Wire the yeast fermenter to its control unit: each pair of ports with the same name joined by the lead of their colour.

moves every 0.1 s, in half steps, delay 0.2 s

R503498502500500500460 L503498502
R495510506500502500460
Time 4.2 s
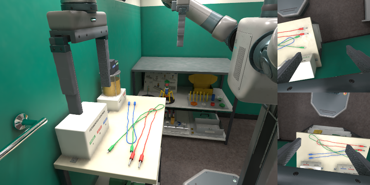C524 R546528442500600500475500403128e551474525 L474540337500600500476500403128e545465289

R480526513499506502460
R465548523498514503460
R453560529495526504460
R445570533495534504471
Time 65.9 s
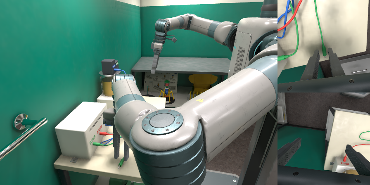C524 R524578511483598503480500402128e591509573 L482618364493597477595500469025e512545299

hold
hold
L503500500500500500475
hold
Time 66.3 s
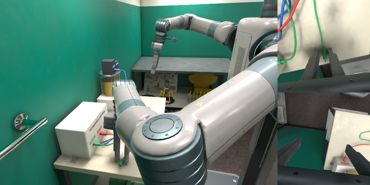C524 R524578511483598503480500402128e591509573 L482620364492597477595500469025e512546299

hold
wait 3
L502478504500502500500
L504452511500506500500
L508426529500516500500e482464517
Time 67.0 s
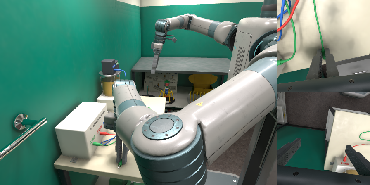C524 R524578511483598503480500402128e591509573 L482620364493597477595500469010e512546299

L514416548500526500500e473458532
L520414570500534500500
L522418590500540500500
L527424603498542499500e450442585
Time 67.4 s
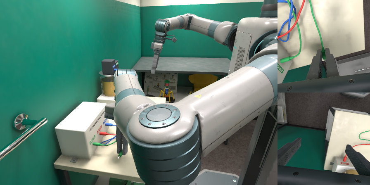C524 R524578511483598503480500402128e591509573 L483608370490597478591500459010e508539303

L528432612498542499500e450430593
Re498500499 L529436615500542500500e455418599
L530442616501542498500e463432602
L529442615501542498500e469446604
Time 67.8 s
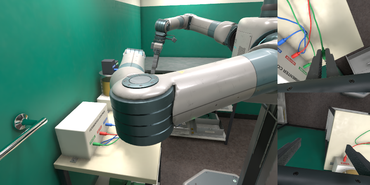C524 R523578511483598503480500402128e591509573 L487595388485597480578500438010e500528319

L528444616501542498500e473460605
L525444617502542501500e479458607
L524444618502542501500e488436606
L522446620502542501500e494432604
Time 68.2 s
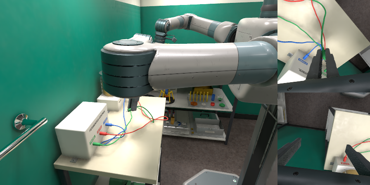C524 R524578511483598503480500402128e591508573 L492585409481597485560499420010e495519337

L518444619500542500500
L517446620501544498500
L512448620503544500500
L508452622503542500500
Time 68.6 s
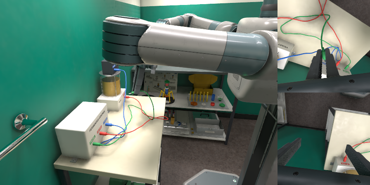C524 R524578512483598503480500402128e591509573 L496575433477597491534499406010e494508356

L504456624502542501500
L496462628502542501500
L486468625502542501500
L472476614502540501500e519496584
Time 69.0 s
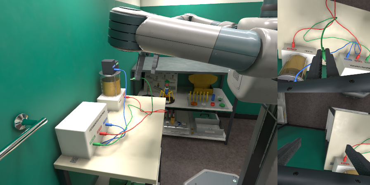C524 R524578511483598503480500402128e591509573 L497568453477597496511499401010e496505374

L458482599502536501500e519500572
L445490576503530502500e513506555
L439496554503520502500e510510540
L442500534503512502500
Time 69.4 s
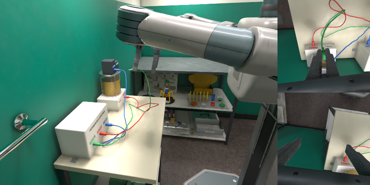C524 R524579512483598503480500402128e591509572 L491564473477597502488499401010e500504388

L448502519
L468500509
hold
hold
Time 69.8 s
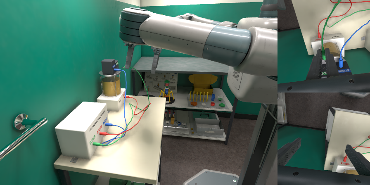C524 R524578512483598503480500402128e591509572 L481564479476597505480500402010e500506391

hold
L501498496
hold
L499498494
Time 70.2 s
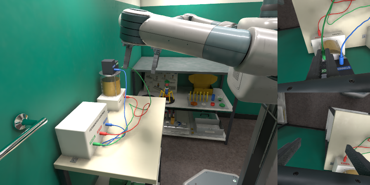C524 R524578512483598503480500402128e591509573 L480564480476597505480500402010e500506391

L499498494
hold
hold
hold
L499496504
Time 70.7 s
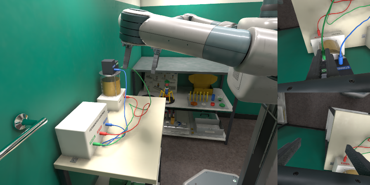C524 R524578512483598503480500402128e591509573 L480564479476597505480500402010e500506391

L494496511
L492496511
L488498506
L486498502
L486498499
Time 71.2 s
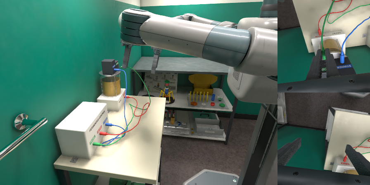C524 R524578512483598503480500402128e591509573 L479564481476597505480500402010e501506393

L484498501
L484498501
L482496501
L479496502
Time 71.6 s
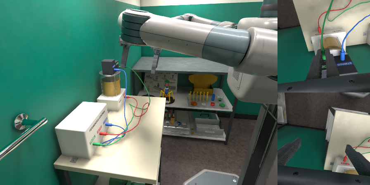C524 R524578512483598503480500402128e591509572 L476564482476597505480500402010e501507394

L477496500
L476498502
L480498500
hold
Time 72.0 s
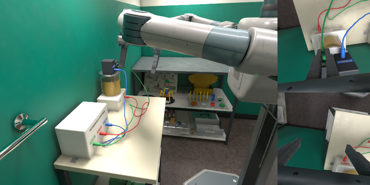C524 R524578511483598503480500402128e591509572 L473564482477597504480500402010e502507396

hold
hold
L494498498
L504498495
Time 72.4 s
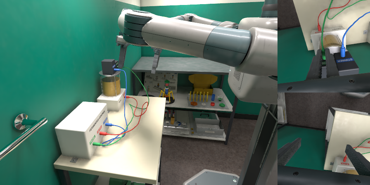C524 R524578511483598503480500402128e591509572 L473564482478597504480500402010e502508396

hold
L504498495
hold
L504498495
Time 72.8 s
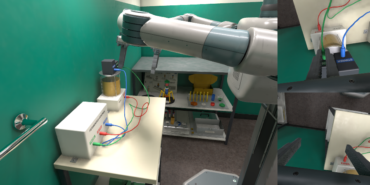C524 R523579512483598503480500402128e591509572 L473564482476597505480500402010e501507395

hold
L504498495500500500515
hold
L504494495
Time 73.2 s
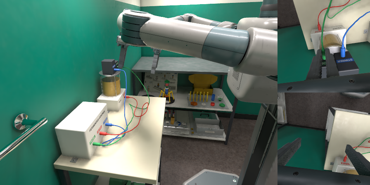C524 R524578512483598503480500402128e591509573 L473564482476597505480500402022e501507395

L514476495
L527454491e506470499
L548436479e504458485
L565428464500498500540e502452474
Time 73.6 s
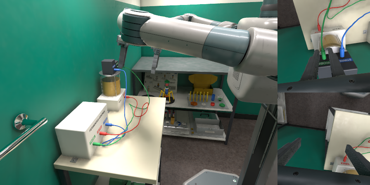C524 R524579512483598503480500402128e591509572 L476560482476597505480500402025e501505394

L575432447500500500540e497456458
L579442435498500499540
L576454430498500499540
L570466430500500497540
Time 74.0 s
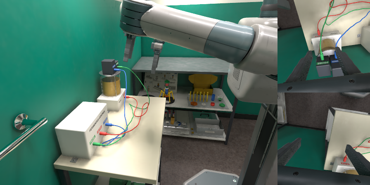C524 R524578512483598503480500402128e591509573 L487550474475597505480500402077e501497387

L560476437500500497523
L548484446
L532490464
hold
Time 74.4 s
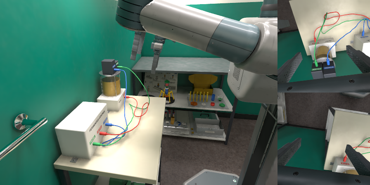C524 R524578511483598503480500402128e591509573 L498545464476597505480500402128e500493378

hold
L502498497
hold
hold
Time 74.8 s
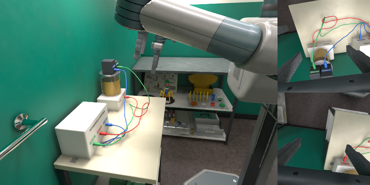C524 R524579512483598503480500402128e591509573 L500544462477597505480500402128e500493376

hold
hold
L504498498
hold
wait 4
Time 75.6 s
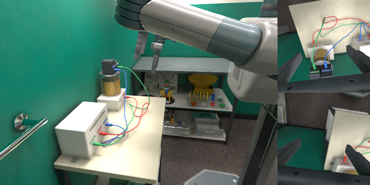C524 R524578512483598503480500402128e591509573 L500544462477597505480500402128e500493376

hold
hold
hold
hold
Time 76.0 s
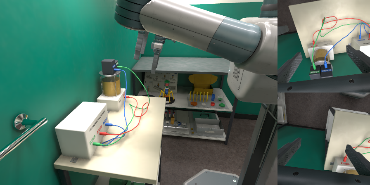C524 R524578512483598503480500402128e591509573 L500544462477597505480500402128e500493376

hold
hold
hold
hold
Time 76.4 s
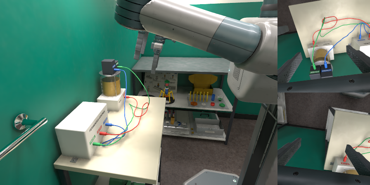C524 R524578512483598503480500402128e591509573 L500544462477597505480500402128e500493376

done
